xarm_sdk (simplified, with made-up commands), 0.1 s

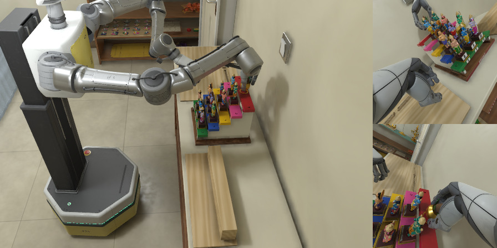R 824 -67 238, -1 12 -99, 37 92 11, 35, tips 14 25 134, 25 76 135, 6 76 135, -11 71 131. L 590 124 101, 20 -7 -98, -93 31 -21, 27, tips 15 -29 134, 25 -72 135, 6 -73 135, -11 -73 131. Base. Camera 605 -1189 1045, -2 73 -68, 100 4 1
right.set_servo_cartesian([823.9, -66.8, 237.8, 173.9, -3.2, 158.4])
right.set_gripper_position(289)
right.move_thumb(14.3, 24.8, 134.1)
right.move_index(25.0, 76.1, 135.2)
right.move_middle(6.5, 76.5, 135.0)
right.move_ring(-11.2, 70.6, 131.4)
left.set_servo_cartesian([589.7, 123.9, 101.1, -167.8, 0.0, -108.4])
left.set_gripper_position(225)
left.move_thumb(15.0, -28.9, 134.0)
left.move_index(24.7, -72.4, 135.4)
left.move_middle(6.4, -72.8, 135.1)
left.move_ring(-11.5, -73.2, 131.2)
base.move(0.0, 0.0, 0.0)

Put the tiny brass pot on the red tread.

right.set_servo_cartesian([822.4, -68.3, 237.6, 173.9, -3.2, 158.3])
right.set_gripper_position(170)
right.move_thumb(15.3, 34.4, 131.8)
right.move_index(24.3, 70.2, 134.1)
right.move_middle(6.5, 73.7, 134.3)
right.move_ring(-11.2, 70.5, 131.5)
left.set_servo_cartesian([589.4, 123.9, 101.3, -167.9, 0.1, -108.4])
left.set_gripper_position(223)
left.move_thumb(14.7, -28.2, 134.1)
left.move_index(24.7, -71.9, 135.6)
left.move_middle(6.4, -72.0, 135.6)
